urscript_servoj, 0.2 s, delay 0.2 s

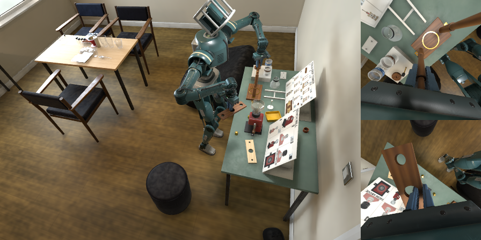R joints 81 87 -73 127 93 -96 -21, 329 -363 1091, 1 -1 -100, -88 48 -1, 11. L joints 81 70 -95 130 79 -82 -164, 331 265 988, 0 0 -100, -71 -70 0, 20. Torso joints 490. Base. Camera 684 -1340 2224, -41 51 -76, 86 50 -13
servoj([1.4074, 1.5165, -1.2788, 2.2106, 1.6313, -1.6775, -0.3719]) # right
rq_move(229) # right
servoj([1.4064, 1.2278, -1.6553, 2.2749, 1.3744, -1.4271, -2.8701]) # left
rq_move(210) # left
set_torso([0.490])
set_base([0.000, 0.000, 0.0000])

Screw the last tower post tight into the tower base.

rq_move(254) # right
servoj([1.4058, 1.2279, -1.6540, 2.2740, 1.3749, -1.4276, -2.8687]) # left
rq_move(184) # left
